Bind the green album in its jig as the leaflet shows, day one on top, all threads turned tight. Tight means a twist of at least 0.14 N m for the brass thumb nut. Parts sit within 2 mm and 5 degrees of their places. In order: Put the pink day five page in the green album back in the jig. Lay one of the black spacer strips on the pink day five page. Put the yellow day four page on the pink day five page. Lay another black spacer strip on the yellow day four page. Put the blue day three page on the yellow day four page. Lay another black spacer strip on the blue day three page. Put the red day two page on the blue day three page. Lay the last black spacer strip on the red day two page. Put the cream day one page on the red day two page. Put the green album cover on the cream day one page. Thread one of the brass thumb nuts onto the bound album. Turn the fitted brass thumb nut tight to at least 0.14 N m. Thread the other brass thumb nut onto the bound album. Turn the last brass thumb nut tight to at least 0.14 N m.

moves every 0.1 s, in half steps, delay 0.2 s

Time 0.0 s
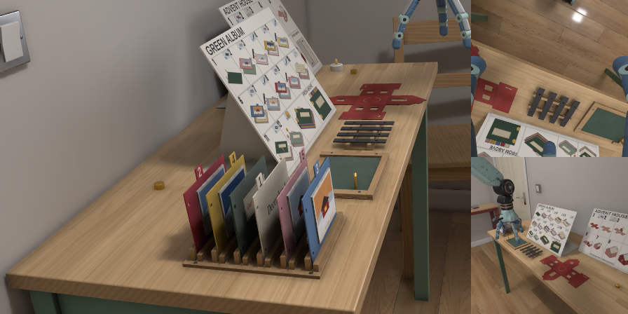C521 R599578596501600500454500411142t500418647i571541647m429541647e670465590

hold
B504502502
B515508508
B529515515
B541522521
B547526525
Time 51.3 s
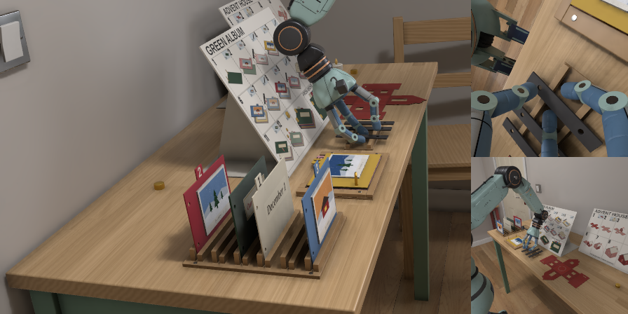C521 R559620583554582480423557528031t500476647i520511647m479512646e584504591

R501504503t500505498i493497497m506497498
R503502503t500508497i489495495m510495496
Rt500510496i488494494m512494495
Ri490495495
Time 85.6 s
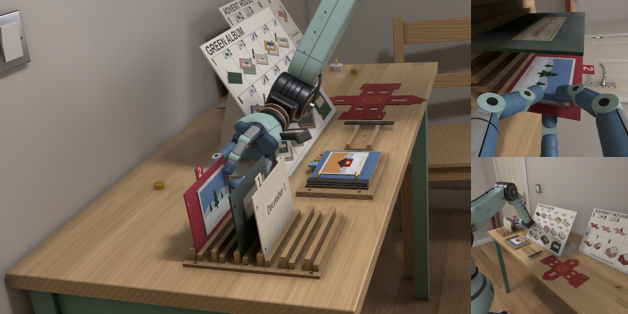C521 R488607509449527418440421512017t500484647i514508647m486508647e574523572

Rt500505500i496497500m505497500
hold
Rt500505500i496497500m505497500
Rt500505500i495498500m501499500
Rt500505500i494498500
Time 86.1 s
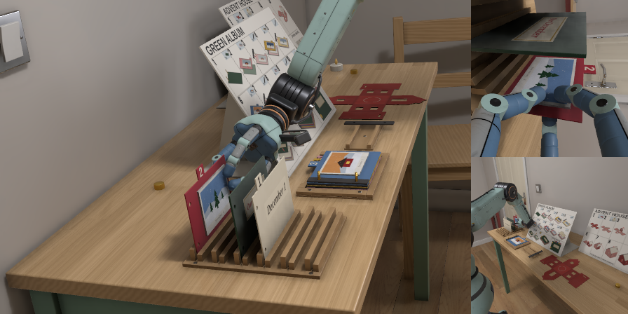C521 R487607508449527418440421512011t500487647i512506647m488507647e574524571

Rt500500499
Rt500502499i497499499m504498498
Rt500509496i489494493m515492492
Rt500517491i479489485m523487485
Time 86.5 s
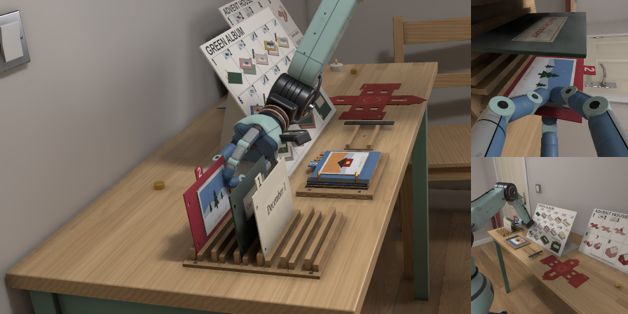C521 R487607508449527418440421512006t500491647i508504648m488507648e574523571

Rt500521487i474486478m528483478
hold
Ri475487480m527483479
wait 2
R499486502
R500472504
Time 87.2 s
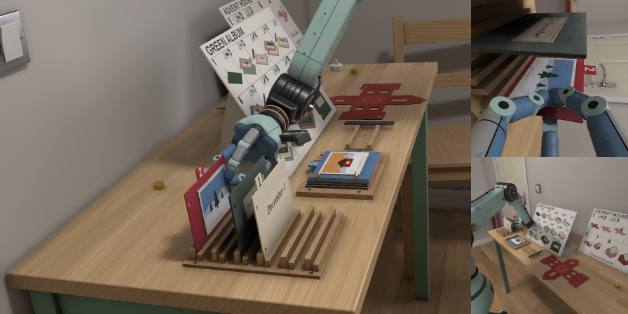C521 R488607508449527418440421512001t500494646i507502646m490506647e574524571

R507458516
R512450530
R524446550
R534446567
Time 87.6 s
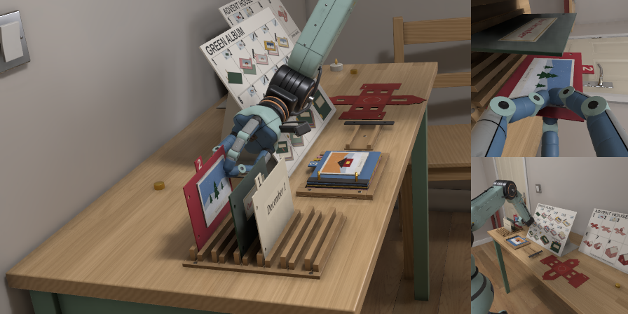C521 R488602510449527418440421512000t500494646i507502646m490507647e576519572

R542456574500500500500
R551466580
R555478581
R558486582
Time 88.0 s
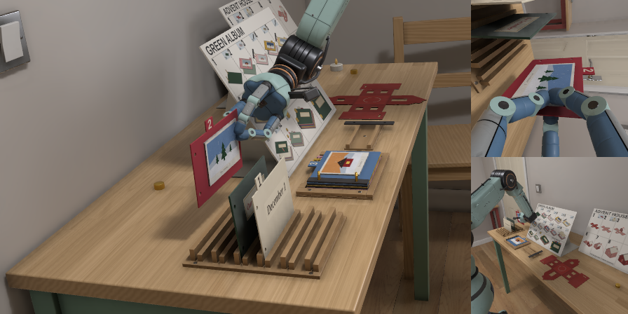C521 R495591523448527419440421512000t500494646i507502646m491507647e582506580

R559492581498500495500
R557496574497500486500
R554502561493502474500
R550508549489502462500
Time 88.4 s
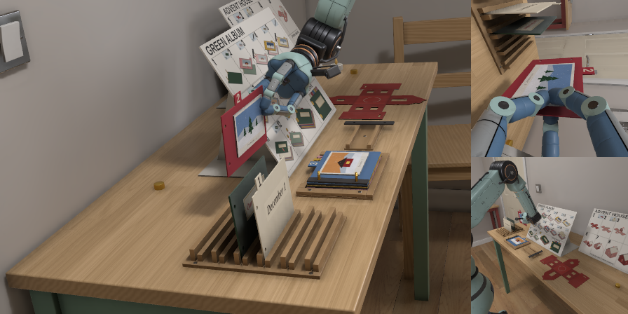C521 R506587539448527419440421512000t500494646i507502646m491507647e588498590

R548514542486504452500
R545516539486504447500
R544516536486504447500
R546516537487504446500
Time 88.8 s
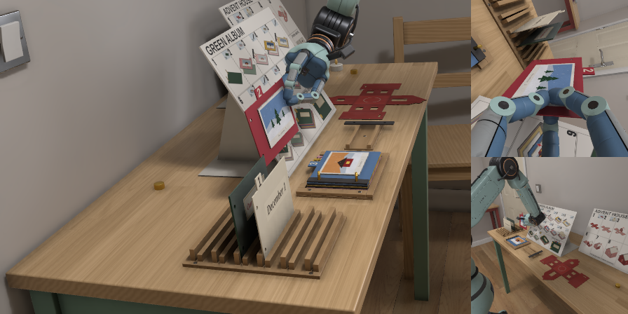C521 R519588552454534418421442520000t500494646i507502646m491507647e593493596

R546516537487504446500
R544516536486506447500
R545516539484506447500
R546516537484504447500
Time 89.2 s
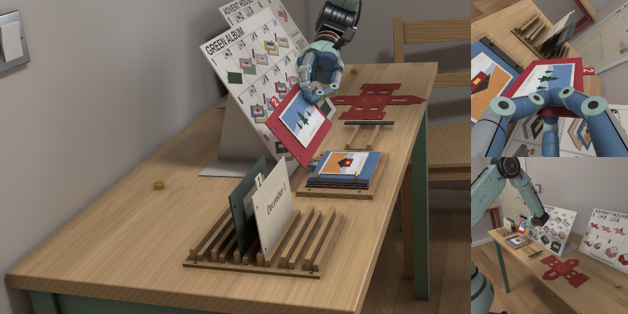C521 R529592560466541415406479527000t500494646i507502646m491507647e595492601

R544516536486504447500
R544518536486504447500
R543518534487506450500
R538520530488504453500
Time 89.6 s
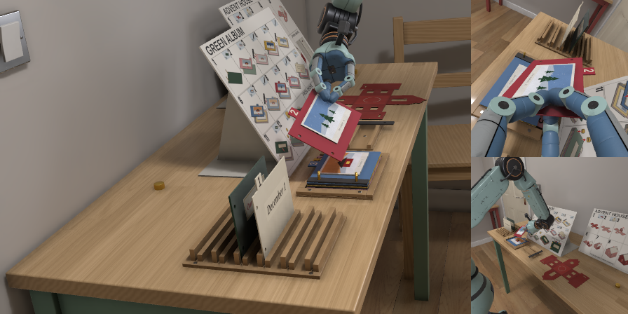C521 R539595569479542412407521531000t500494646i507502646m491507647e595495607

R528526517491502462500
R514528503494502476500
R504528491496502488500
R497526486
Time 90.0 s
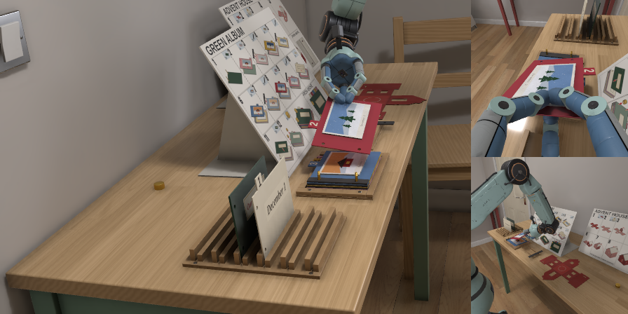C521 R548600574490539409421553531000t500494646i507502646m491507647e593500612

hold
R499504497
hold
hold
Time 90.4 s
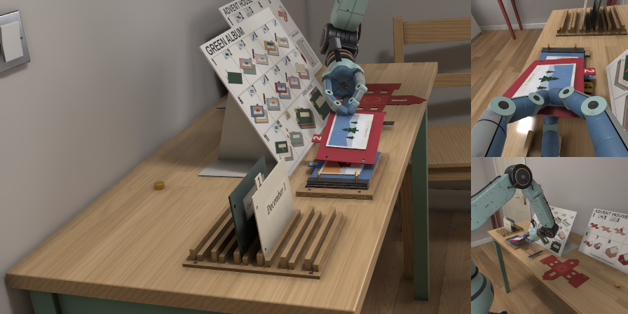C521 R548605573492538408425558531000t500494646i507502646m491507647e590504612

R498502495494502498500
R497504492491504496500
R497504492490504494500
R498502493488504493500
hold
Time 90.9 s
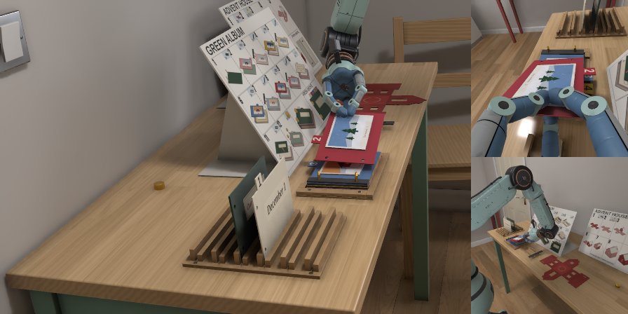C521 R548605572491535407426560530000t500494646i507502646m491507647e589506613

R498500499
hold
hold
R493500480
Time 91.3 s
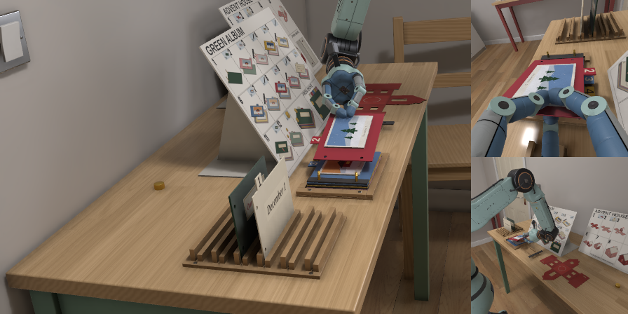C521 R547605571490530405428564528000t500494646i507502646m491507647e588508613

R487500463
R486502458
R488500465498502499500
R490500475
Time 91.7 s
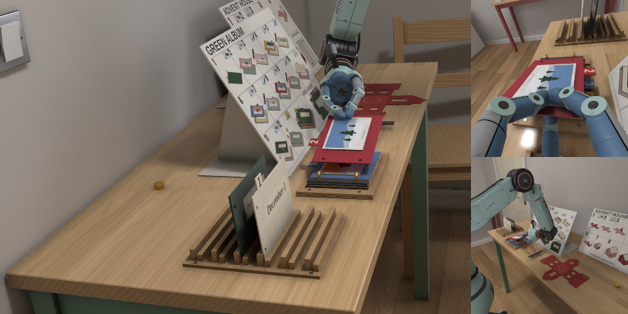C521 R546605568490530405428564528000t500494646i507502646m491507647e587508611

R494502483
R496504488
R497504492
R496504494
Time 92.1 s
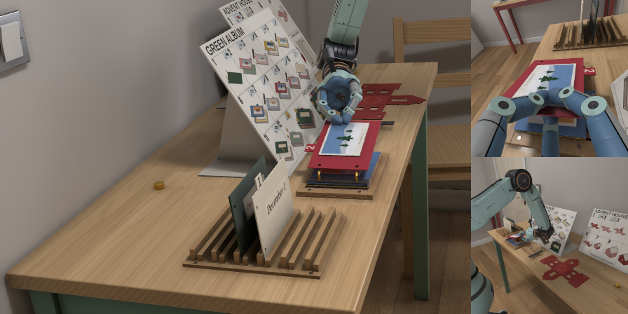C521 R544606561490530405429564528000t500494646i507502646m491507647e586508607

R498506495
R500508496
R501508498
R500510500503500499500
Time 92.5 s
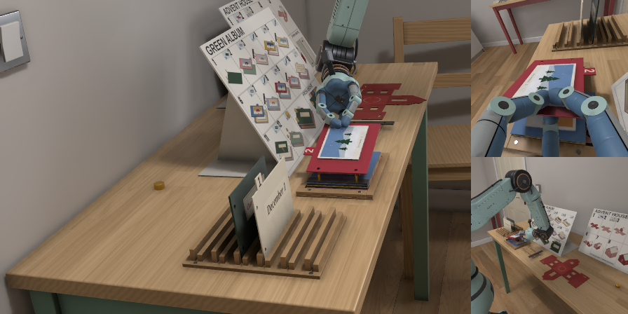C521 R543607559490530405429564528000t500494646i507502646m491507647e585509607

R498512499505500498500
hold
hold
hold
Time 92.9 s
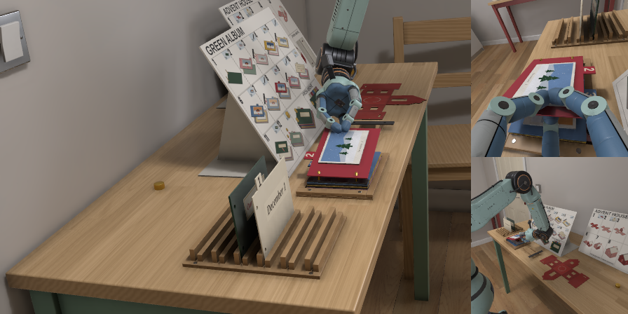C521 R543609559490532406429564529000t500494646i507501646m491507647e584510606

Rt500515491i480490486m520486486
Rt500505497i493497496m507495496
R500502500t500499500i501500500m499500500
Rt500497500i503502500m497501500
R500500500t500495500i504503500m496502500
Rt500490500i508506500m491504499
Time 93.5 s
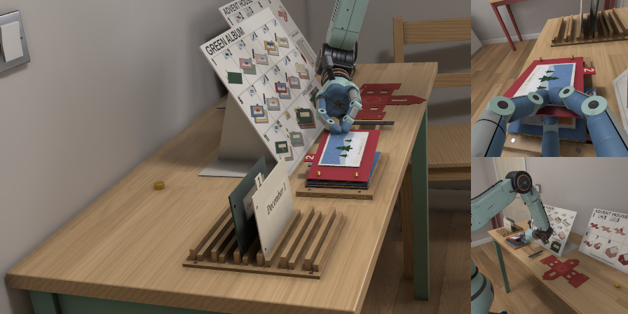C521 R543609559490532406429564529003t500492646i508502646m490508647e584510606

Rt500490500i508506500
Rm495501499
Ri503503500
Rm500499500
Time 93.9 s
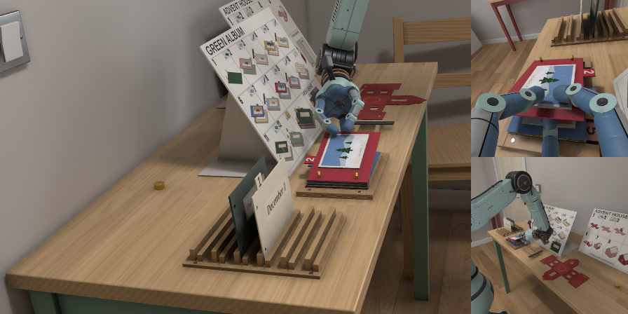C521 R543609559490532406429564529019t500483646i514507646m483511647e584510606

Rt500500501
Rt500500501
R500502500
R500502500503498503500
R500502500507496505500
R499502497514496508500
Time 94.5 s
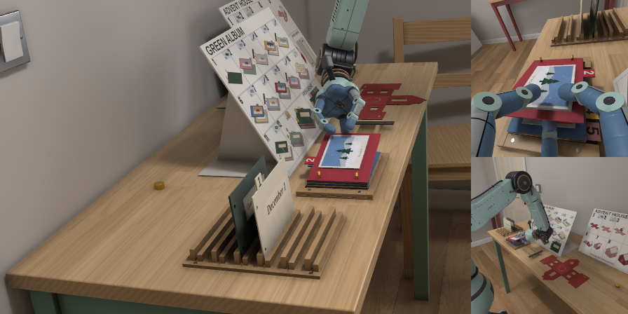C521 R543609559490532406429564529025t500480647i517510646m481511646e584510606

R499504497520494510500
R501506496524494505500
R499508497526496499500
R501508503526498495500
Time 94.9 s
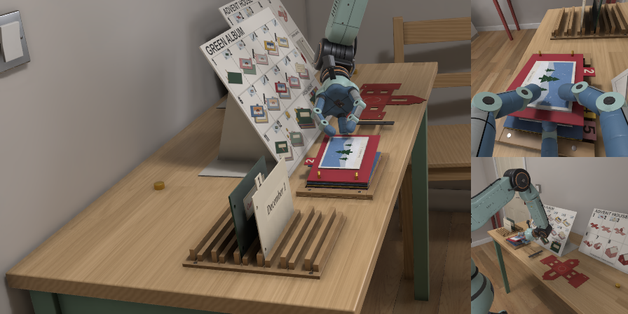C521 R543611558491540409425557533025t500480647i517510646m481511646e585507604

R503506510523500492500
R505504515520500493500
R507502520516500493500
R507500520512500496500
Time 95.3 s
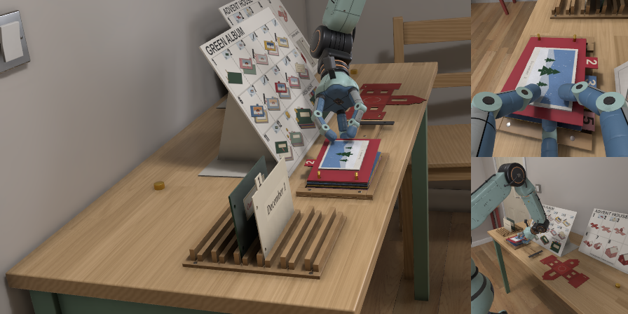C521 R543613559495556418426553541025t500480647i517510646m481511646e588501601

R506500517510500497500
Rm502499500
hold
R500500500
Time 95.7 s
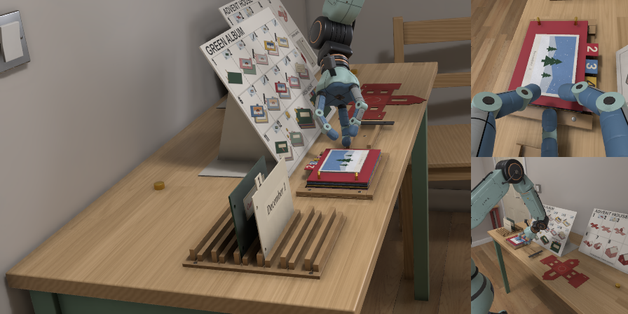C521 R545613564497564424428551546025t500480647i517510646m481511646e590498601

hold
R501498503
R504488512
R510476525503498499500t500496499i503502500m497502500
R519472539507492494500
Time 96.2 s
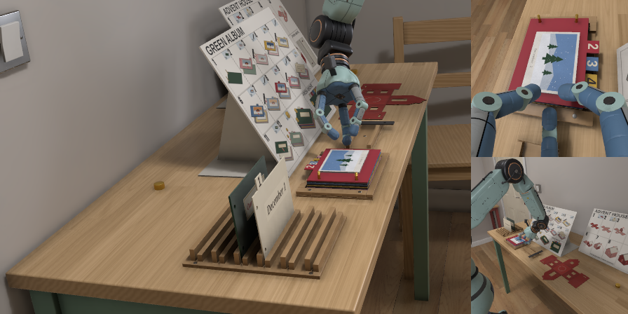C521 R545613564497565424428551546024t500480647i517510646m483510646e591498601

R526478551512486490500t500497500
R528488560520476486500
R534498567526468482500
R537502572531464480500
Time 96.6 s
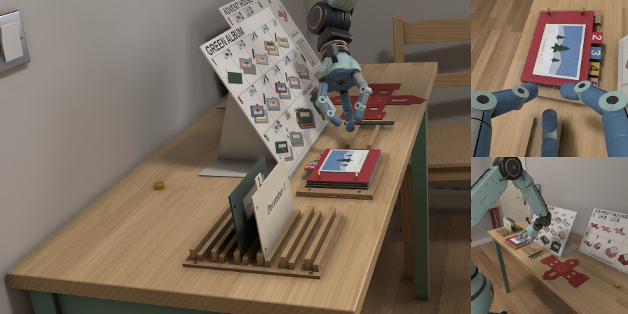C521 R548608571501567426427551546029t500477646i520511646m481511646e595494603

R537504572534462479500
R537506572535462477500
R536508567532462478500
R533512560529466481500
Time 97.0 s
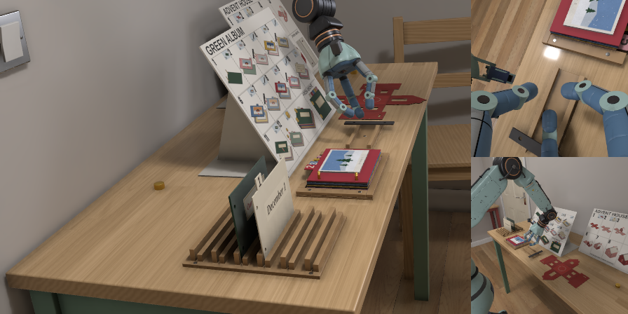C521 R557608588530580448424553537031t500477647i520511646m480512646e595494603

R526518549525472484500
R518524531517482489500
R509524514508490495500
R504516506503496497500
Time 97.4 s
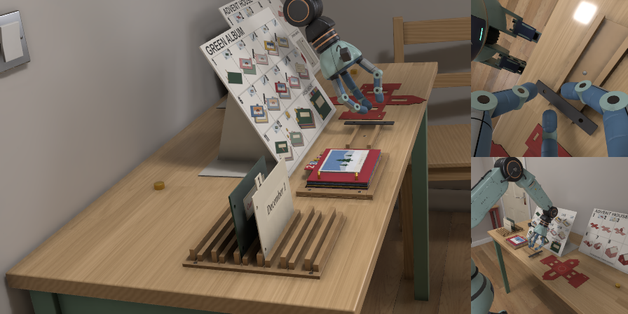C521 R565611602550582474423556530031t500477647i520512646m480512646e592497601

hold
hold
hold
R499504497
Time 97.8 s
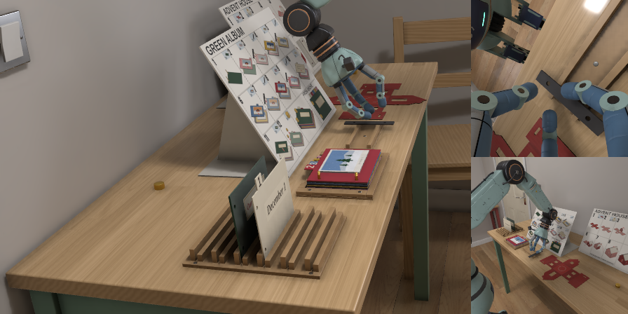C521 R566614604554582479423558529031t500477647i520512646m480512646e590499601

R500512496500498500500
R500518496
R501520498
R500518500
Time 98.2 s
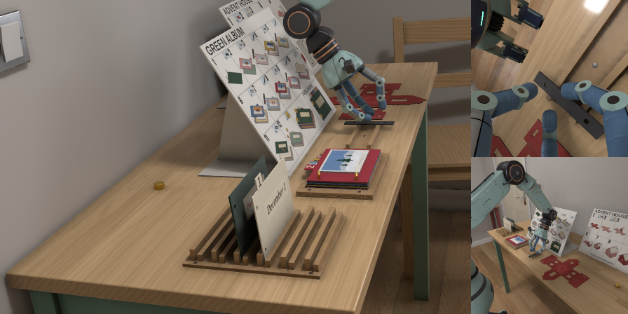C521 R566616603554582480423558528031t500477647i520512646m480512646e589500601

R500516500
R500514500
R500512500
R499508502
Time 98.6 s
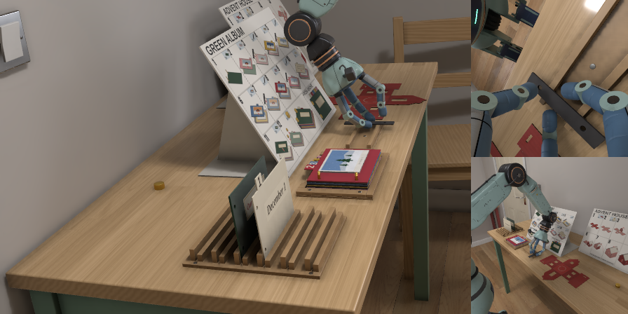C521 R566620603554582480423558528031t500477647i520512646m480512646e588502601

hold
R500502500i500501501
Rt500506500i496499501m504499501
Rt500505500m503500501
R501502498t500505498i495498498m505498498
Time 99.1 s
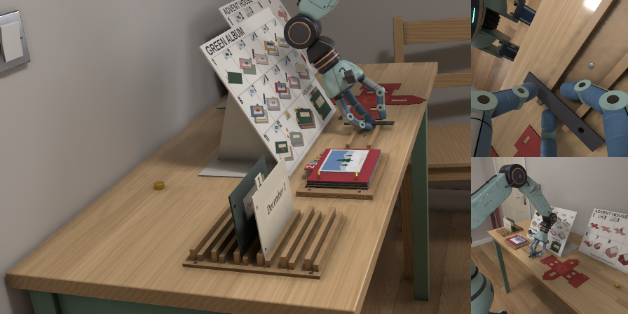C521 R566621604554582480423558528030t500477647i521510646m480510646e587503602

Rt500508497i490495496m510495496
Rt500510496i488494494m513493494
hold
hold
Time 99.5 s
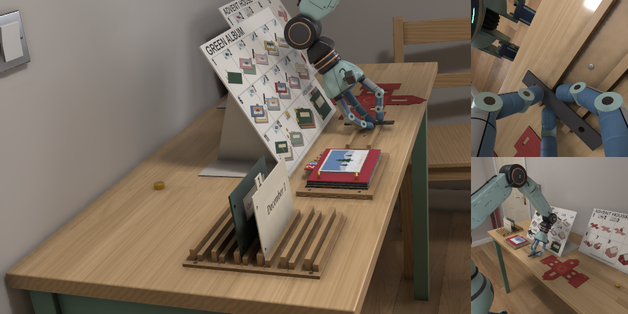C521 R566621603554582480423558528018t500484645i516508645m485508645e587503602

hold
Rm510498496
hold
hold
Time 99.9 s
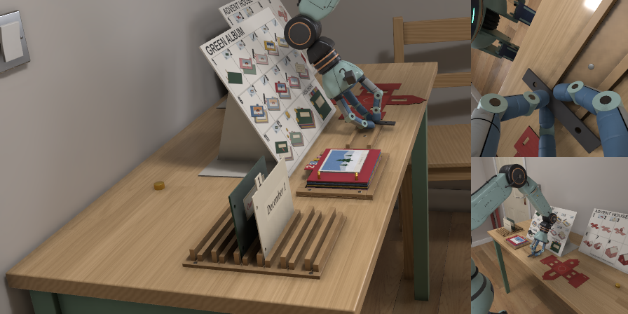C521 R566621603554582480423558528010t500491643i515505645m486504645e587503602

Rt500499500
hold
hold
R499488497t500501500
R497476490
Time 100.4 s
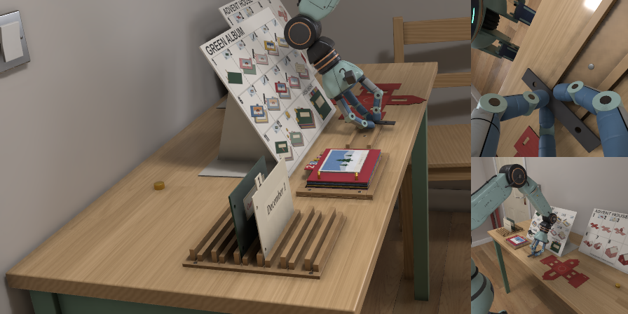C521 R566621603554582480423558528011t500490642i515505645m486504645e587503602

R490464475
R482458457
R471464435
R466474422
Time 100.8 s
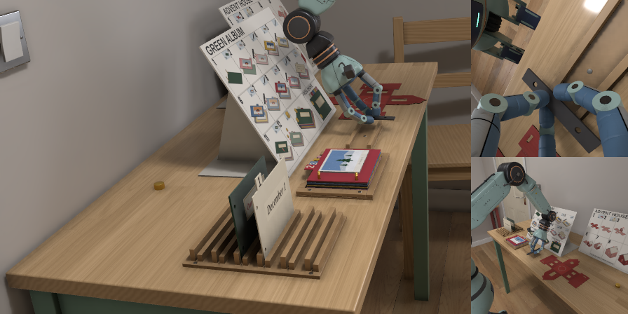C521 R565616601554582480423557528010t500491643i515505645m486504645e588500600

R460488414
R457498411
R455502410
R455500412
